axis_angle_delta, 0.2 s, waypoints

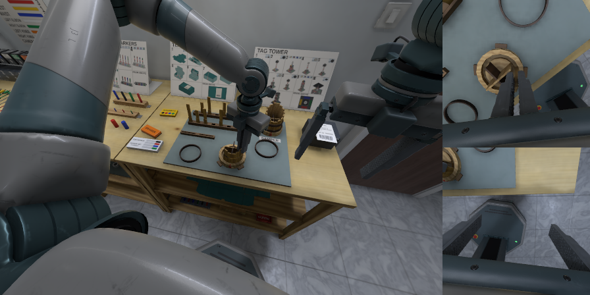R 399 -130 244, 0 0 -100, 0 -100 0, 128. L 486 90 101, -1 -1 -100, -40 -92 1, 9. Base. Camera 127 29 521, 60 24 -76, 37 -93 0

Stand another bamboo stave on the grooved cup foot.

right position: 0.0 0.0 0.0; rotation: -0.71 -0.70 -0.01 0.1
left position: 0.0 -0.1 0.0; rotation: -0.94 -0.33 0.04 0.1; gripper: 1.4
base: 0.0 0.0 0.0
